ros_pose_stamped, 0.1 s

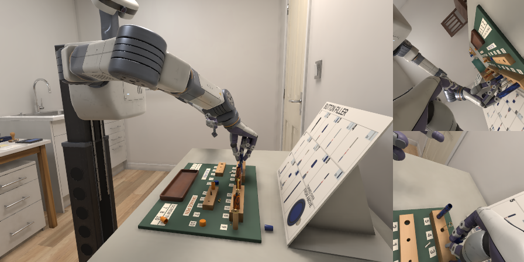R 546 -44 880, 0 0 -100, 71 71 0, 2, tips 16 35 124, 24 49 125, 6 56 125, -10 43 56, -22 42 51. L 476 111 975, 76 -65 0, 65 76 0, 96, tips 15 12 123, 23 -106 124, 6 -106 125, -10 -40 66, -21 -39 60. Base. Camera 570 -825 1121, -22 96 -18, 97 22 -3
right_pose: {position: {x: 0.5464, y: -0.0441, z: 0.8795}, orientation: {x: -0.383, y: -0.924, z: 0.000, w: 0.000}}
right_gripper: {position: 0.0024}
right_thumb: {thumb_x: 0.0158, thumb_y: 0.0349, thumb_z: 0.1241}
right_index: {index_x: 0.0241, index_y: 0.0488, index_z: 0.1251}
right_middle: {middle_x: 0.0059, middle_y: 0.0558, middle_z: 0.1250}
right_ring: {ring_x: -0.0099, ring_y: 0.0432, ring_z: 0.0555}
right_little: {little_x: -0.0217, little_y: 0.0415, little_z: 0.0508}
left_pose: {position: {x: 0.4763, y: 0.1108, z: 0.9746}, orientation: {x: 0.243, y: 0.663, z: -0.244, w: 0.664}}
left_gripper: {position: 0.0960}
left_thumb: {thumb_x: 0.0151, thumb_y: 0.0123, thumb_z: 0.1230}
left_index: {index_x: 0.0232, index_y: -0.1056, index_z: 0.1243}
left_middle: {middle_x: 0.0060, middle_y: -0.1062, middle_z: 0.1253}
left_ring: {ring_x: -0.0098, ring_y: -0.0401, ring_z: 0.0660}
left_little: {little_x: -0.0213, little_y: -0.0386, little_z: 0.0597}
base: {forward: 0.0000, left: 0.0000, turn_left: 0.000}

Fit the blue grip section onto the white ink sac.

right_pose: {position: {x: 0.5464, y: -0.0441, z: 0.8785}, orientation: {x: -0.383, y: -0.924, z: 0.000, w: 0.001}}
right_gripper: {position: 0.0097}
right_thumb: {thumb_x: 0.0158, thumb_y: 0.0309, thumb_z: 0.1242}
right_index: {index_x: 0.0251, index_y: 0.0548, index_z: 0.1251}
right_middle: {middle_x: 0.0059, middle_y: 0.0608, middle_z: 0.1250}
right_ring: {ring_x: -0.0102, ring_y: 0.0426, ring_z: 0.0556}
right_little: {little_x: -0.0213, little_y: 0.0415, little_z: 0.0507}
left_pose: {position: {x: 0.4762, y: 0.1105, z: 0.9742}, orientation: {x: 0.243, y: 0.664, z: -0.244, w: 0.664}}
left_thumb: {thumb_x: 0.0151, thumb_y: 0.0120, thumb_z: 0.1231}
left_ring: {ring_x: -0.0099, ring_y: -0.0408, ring_z: 0.0665}
left_little: {little_x: -0.0211, little_y: -0.0387, little_z: 0.0597}
base: {forward: 0.0000, left: -0.0002, turn_left: 0.000}
